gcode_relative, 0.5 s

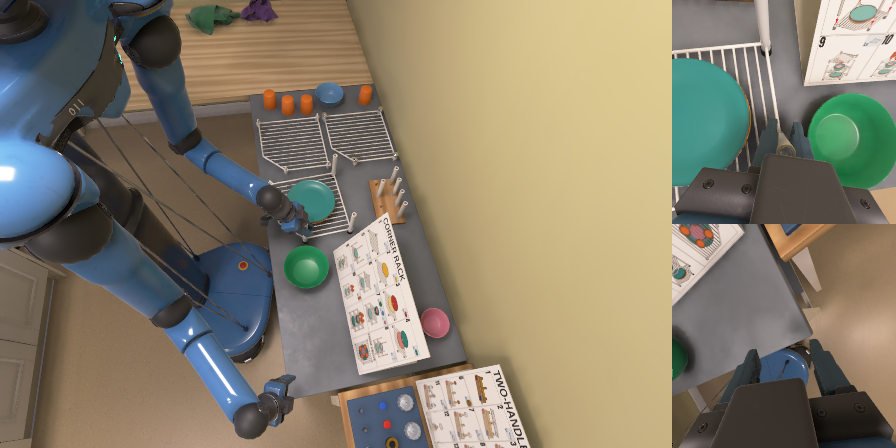R 410 -417 900, 27 27 -92, -4 -96 -29, 64. L 418 83 898, 50 0 -86, 0 -100 0, 18. Base. Camera 467 -425 1997, 4 44 -90, 100 6 7

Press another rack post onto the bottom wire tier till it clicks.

T2 G91 G1 X-0.6 Y-0.1 Z-27.2 A0.0 B0.0 C0.0 S0.1
